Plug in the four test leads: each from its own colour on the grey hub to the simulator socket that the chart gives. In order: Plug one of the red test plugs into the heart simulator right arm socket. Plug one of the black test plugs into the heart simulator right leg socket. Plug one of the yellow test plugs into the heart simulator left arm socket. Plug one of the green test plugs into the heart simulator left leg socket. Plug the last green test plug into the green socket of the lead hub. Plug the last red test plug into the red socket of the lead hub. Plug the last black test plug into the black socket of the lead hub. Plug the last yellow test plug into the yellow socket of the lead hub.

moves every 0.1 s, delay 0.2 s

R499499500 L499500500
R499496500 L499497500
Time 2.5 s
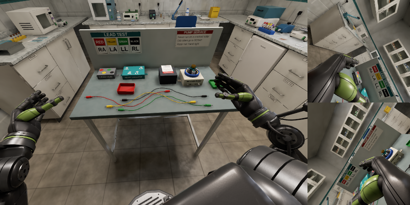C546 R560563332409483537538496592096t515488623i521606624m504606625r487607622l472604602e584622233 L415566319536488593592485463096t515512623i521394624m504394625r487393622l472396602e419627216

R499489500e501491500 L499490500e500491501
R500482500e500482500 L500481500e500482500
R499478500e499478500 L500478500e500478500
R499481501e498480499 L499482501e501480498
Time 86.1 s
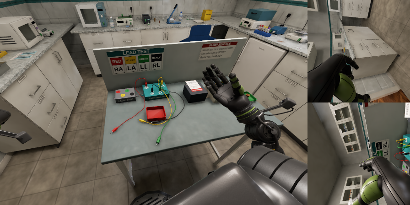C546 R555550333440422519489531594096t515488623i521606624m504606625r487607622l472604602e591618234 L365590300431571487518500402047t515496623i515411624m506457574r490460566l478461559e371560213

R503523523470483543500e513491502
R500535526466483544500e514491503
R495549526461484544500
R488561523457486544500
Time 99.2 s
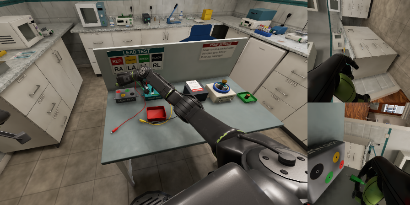C546 R452614407459554574413500451002t518534606i518557608m506545563r490543556l478542551e536590325 L365590299431571487518500402047t515496623i515411624m506457574r490460566l478461559e372560212

Ri501496499m500500501r500499501
Rl501499501
Rm500500502
R502499498r500500501
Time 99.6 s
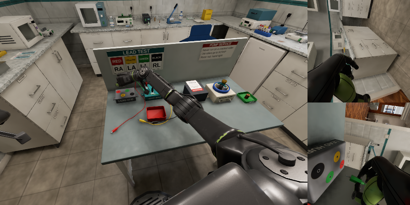C546 R451614407458553574413500451003t518532606i519557608m506545563r490543556l478542551e535590325 L365590299431571487518500402047t515496623i515411624m506457574r490460566l478461559e372560212

hold
R503499499
hold
hold
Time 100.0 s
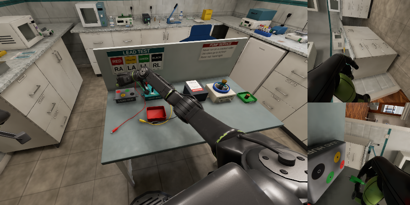C546 R452614407458553574413500451003t518532605i519557608m506545565r490542558l478541552e536590325 L365590299431571487518500402047t515496623i515411624m506457574r490460566l478461559e372560212

R505504503499500502500
R508509506498500504500
R508509506
R507506504
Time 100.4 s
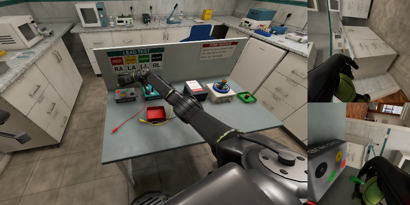C546 R452615408458553574413499451003t517532605i519557608m506545565r490543558l478541552e536590325 L365590299431571487518500402047t515496623i515411624m506457574r490460566l478461559e372560212

R504502502
hold
hold
hold
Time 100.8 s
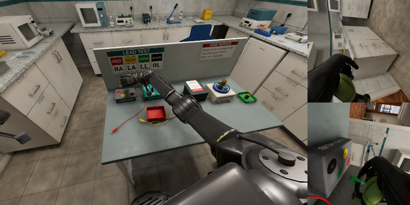C546 R455619410456553573413496451003t517532605i519557608m506545565r490543558l478541552e534590325 L365590299431571487518500402047t515496623i515411624m506457574r490460566l478461559e372560212

hold
hold
R502498499
hold
R502498499
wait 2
R502504499500500501500
R501510499499500502500
R501511499
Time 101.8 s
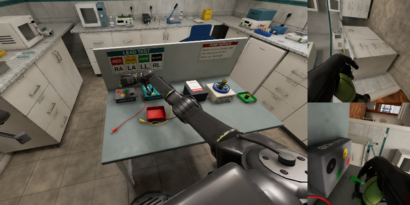C546 R455618410456553573413496451003t517532605i519557608m506545565r490543558l478541552e534590325 L365590299431571487518500402047t515496623i515411624m506457574r490460566l478461559e372560212

R501506499
R502503498t500501500i501496498l500500501
R503501497
R504499496
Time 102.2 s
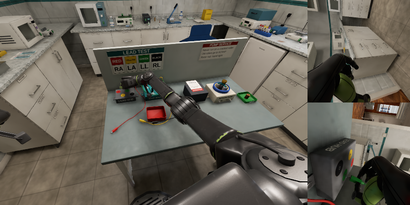C546 R455622410456553572413494451003t517532605i519557608m506545565r490543558l478541552e533590324 L365590299431571487518500402047t515496623i515411624m506457574r490460566l478461559e372560212

R505498494
R506498492
R506499492
R504500495
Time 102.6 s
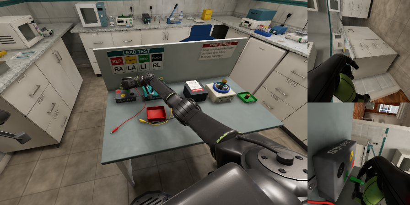C546 R456623409456553572413494451004t518532606i520557608m506545565r490543558l478541553e535592324 L365590299431571487518500402047t515496623i515411624m506457574r490460566l478461559e372560212

R502501498
R501501500
Rt500502498i500496498
R501500499l501500499
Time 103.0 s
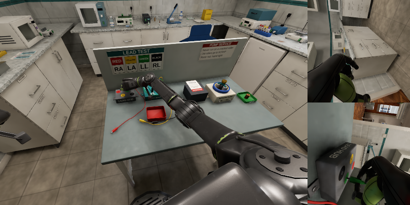C546 R457623407456553573413495451003t517532606i520556608m506545565r490543558l478541553e538595323 L365590299431571487518500402047t515496623i515411624m506457574r490460566l478461559e372560212

Rt500503498i500495497m500500499r500500499
Rt501505497i501493496
R501500499t502509495i502489494
R501501499t502511494i503487493
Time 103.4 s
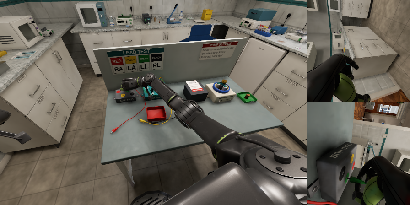C546 R457623407456553572413495451003t517533606i519556608m506545564r490543558l479541552e537595323 L365590299431571487518500402047t515496623i515411624m506457574r490460566l478461559e372560212

R501502498i503487492m500500499r500501499l500501499
R501503498
R501504499
R500503499
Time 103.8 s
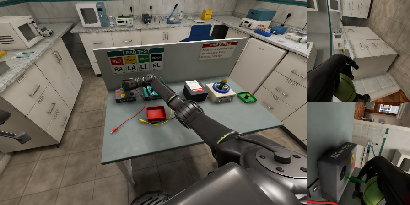C546 R457624407456553573413495451002t517534606i518556608m506545563r490543557l479541552e537595323 L365590299431571487518500402047t515496623i515411624m506457574r490460566l478461559e372560212

hold
hold
R501502499t503513492i504484490
R501503499t504521485i505478483
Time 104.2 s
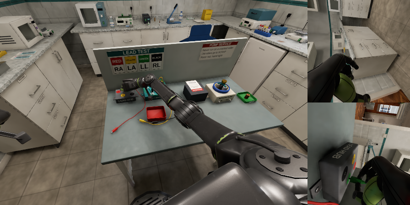C546 R457624407456553573413495451002t517534606i518556608m507545563r490543556l478542551e537595323 L365590299431571487518500402047t515496623i515411624m506457574r490460566l478461559e372560212

Rt504522484i506477482
R501503498t504525483i506474481
hold
R501504498
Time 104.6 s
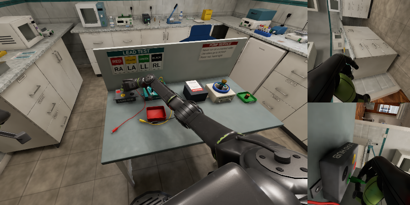C546 R457625408456552573413495451002t517534606i518557608m507545563r490543556l478542551e537595323 L365590299431571487518500402047t515496623i515411624m506457574r490460566l478461559e372560213

R501505499
R502507499t505524482i507474479
R503509500
R503511500
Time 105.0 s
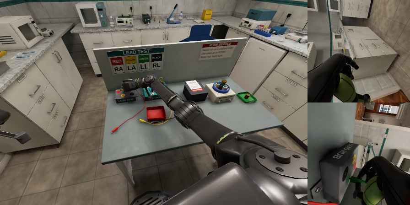C546 R456625407456552573413494451001t516535606i518557609m507545563r490543556l478542551e537595323 L365590299431571487518500402047t515496623i515411624m506457574r490460566l478461559e372560213

R503512500
R503511499
R503512499
R503511499
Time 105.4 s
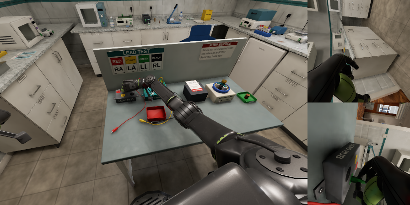C546 R457626408455552573413494451001t516535606i518557609m507545563r490543556l478542551e536595323 L365590300431571487518500402047t515496623i515411624m506457574r490460566l478461559e372560213

R502507499
R501503498
R501499498
R501496497
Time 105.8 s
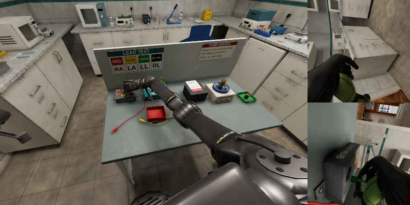C546 R457626408455552573413494451001t516535606i518557609m507545563r490543556l478542551e535595323 L365590300431571487518500402047t515496623i515411624m506457574r490460566l478461559e372560213

R501495497
hold
hold
Rt502513492i503485491
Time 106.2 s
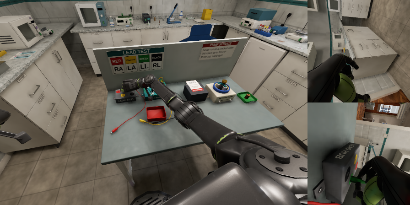C546 R457626407456553572413495451001t517535606i518557609m507545563r490543556l478542551e537595322 L365590299431571487518499402047t515496623i515411624m506457574r490460566l478461559e372560212

Rt499500500i500499500
Rt500498500i500502500
R501497499t500496500i499504500
Rt500491499i499511499m500499503r500499502l500499501
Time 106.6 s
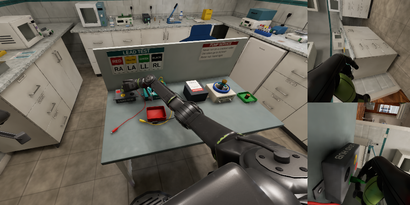C546 R457626407456553572413495451001t517534607i519557609m507545563r490543556l478542551e537596322 L365590299431571487518500402047t515496623i515411624m506457574r490460566l478461559e372560212

Rt500490500i499511498m500499506r500498506l500500503
Rt500496500i499506499m500500506r500499504l500499503
Rm500500506r500497504l501498506
Ri500499500m500500505r500498504
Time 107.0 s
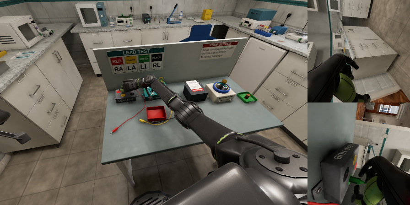C546 R457625407456553572413495451012t517527607i517565609m507544565r490543557l478541552e537595322 L365590299431571487518500402047t515496623i515411624m506457574r490460566l478461559e372560212

Rm500500504r500499504l500500503
Rt500501500r500500502l500500502
Rr500500502
R503496496m500500501r500500501
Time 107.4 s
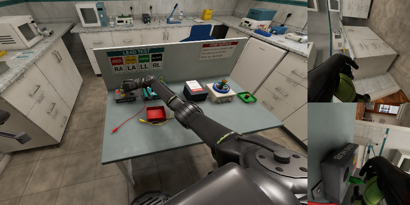C546 R457625407456553572413495451015t517525607i517568608m507544573r490540564l479540558e537595322 L365590299431571487518500402047t515496623i515411624m506457574r490460566l478461559e372560212

R506491491499501501500
R509485483497502500500
R510480475495504500500
R508478468491507501500
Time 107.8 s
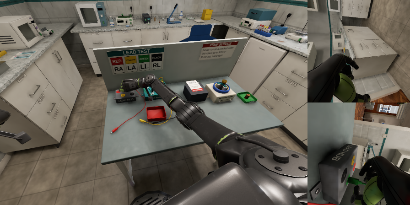C546 R457624406456553572413494451015t517526607i517568608m507544574r490540566l479540559e540597322 L365590299431571487518500402047t515496623i515411624m506457574r490460566l478461559e372560212

R505478462485511501500
R501479460481514501500
R497482461479516501500
R495487463477517500500
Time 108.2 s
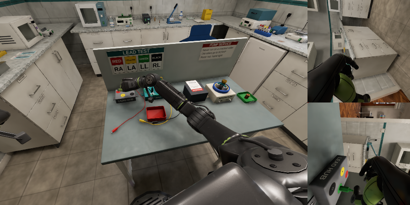C546 R460616394461560570409489459015t517526607i517568608m507544574r490540566l479540559e552601320 L365590299431571487518500402047t515496623i515411624m506457574r490460566l478461559e372560212

R494490464477517500500
R495493465477518501500
R495496464477518501500
R495500464477517501500
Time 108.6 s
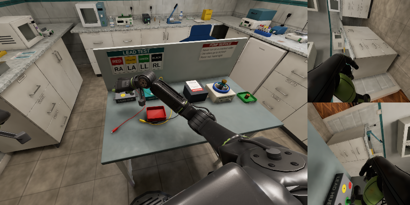C546 R459611377476580555403481487015t517526607i517568608m507544574r490540566l479540559e551603319 L365590299431571487518500402047t515496623i515411624m506457574r490460566l478461559e372560212

R495504465477517501500
R496508465477517500500
R496511465478517500500
R496516466478517501500
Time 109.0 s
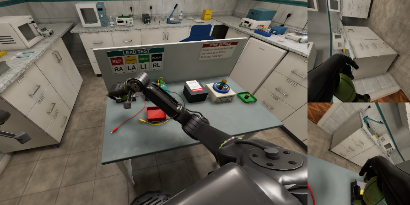C546 R456612359487596526405481523015t517526607i517568608m507544574r490540566l479540559e545607315 L365590299431571487518500402047t515496623i515411624m506457574r490460566l478461559e372560212

R496520468479516501500e494511488
R497520474483513500500e500507493
R499519481487509500500e502505495
R500514488492506500500e503503497
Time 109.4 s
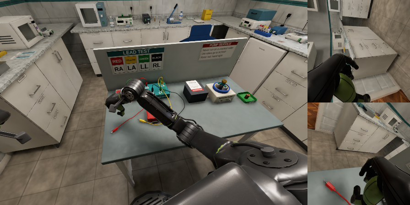C546 R454619343489599497414492551015t517526607i517568608m507544574r490540566l479540559e540612310 L365590299431571487518500402047t515496623i515411624m506457574r490460566l478461559e372560213

R501506495496503500500
hold
hold
hold
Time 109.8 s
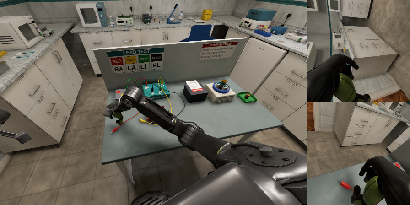C546 R454625337489598485420500560015t517526607i517568608m507544574r490540566l479540559e541614308 L365590300431571487518500402047t515496623i515411624m506457574r490460566l478461559e372560213

R500508498
R500517496500502500500
R500524494500503500500
R499525495501503501500
